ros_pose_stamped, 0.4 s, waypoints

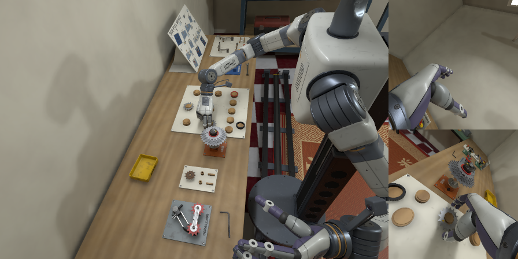R 466 -90 32, 0 1 -100, -2 100 1, 75, tips 15 2 125, 24 91 126, 6 92 125, -10 40 66, -21 39 59. L 257 538 448, 95 -30 14, -24 -91 -35, 96, tips 15 12 123, 21 -106 124, 4 -106 125, -13 -107 122, -28 -104 102. Base. Camera 287 715 890, 21 -64 -74, -97 -21 -9
right_pose: {position: {x: 0.4660, y: -0.0901, z: 0.0317}, orientation: {x: -0.011, y: 1.000, z: 0.005, w: 0.001}}
right_gripper: {position: 0.0746}
right_thumb: {thumb_x: 0.0148, thumb_y: 0.0020, thumb_z: 0.1247}
right_index: {index_x: 0.0239, index_y: 0.0914, index_z: 0.1256}
right_middle: {middle_x: 0.0062, middle_y: 0.0918, middle_z: 0.1252}
right_ring: {ring_x: -0.0097, ring_y: 0.0404, ring_z: 0.0656}
right_little: {little_x: -0.0215, little_y: 0.0394, little_z: 0.0593}
left_pose: {position: {x: 0.2569, y: 0.5377, z: 0.4482}, orientation: {x: -0.622, y: 0.213, z: -0.753, w: 0.019}}
left_gripper: {position: 0.0960}
left_thumb: {thumb_x: 0.0150, thumb_y: 0.0120, thumb_z: 0.1231}
left_index: {index_x: 0.0211, index_y: -0.1056, index_z: 0.1242}
left_middle: {middle_x: 0.0040, middle_y: -0.1062, middle_z: 0.1253}
left_ring: {ring_x: -0.0126, ring_y: -0.1069, ring_z: 0.1215}
left_little: {little_x: -0.0281, little_y: -0.1044, little_z: 0.1022}
base: {forward: 0.0000, left: 0.0000, turn_left: 0.000}

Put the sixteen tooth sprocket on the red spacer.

right_pose: {position: {x: 0.4660, y: -0.0901, z: 0.0197}, orientation: {x: -0.008, y: 1.000, z: 0.005, w: 0.001}}
right_gripper: {position: 0.0743}
right_thumb: {thumb_x: 0.0149, thumb_y: 0.0023, thumb_z: 0.1247}
right_middle: {middle_x: 0.0062, middle_y: 0.0917, middle_z: 0.1252}
right_ring: {ring_x: -0.0097, ring_y: 0.0404, ring_z: 0.0652}
right_little: {little_x: -0.0214, little_y: 0.0394, little_z: 0.0589}
left_pose: {position: {x: 0.2569, y: 0.5377, z: 0.4491}, orientation: {x: -0.622, y: 0.213, z: -0.753, w: 0.019}}
base: {forward: 0.0000, left: -0.0005, turn_left: 0.000}
